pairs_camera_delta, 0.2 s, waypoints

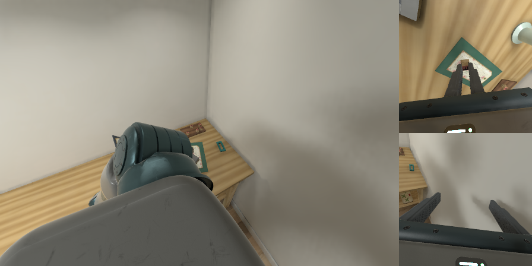R 493 155 138, 31 -15 94, 94 -11 -33, 128. L -63 178 869, 3 41 91, -84 -49 25, 16. Base. Head 66 46. Camera 849, 0 -70 -72

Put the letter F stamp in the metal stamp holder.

R: position x=+0 y=-1 z=+1 rotation rx=+0.1 ry=+0.0 rz=+0.0 | L: position x=+1 y=+84 z=-80 rotation rx=-2.4 ry=+14.8 rz=+15.0 grip=-16 | base forward=+0 left=+0 turn_left=+0.0 | head pan=-0.1 tilt=+0.0
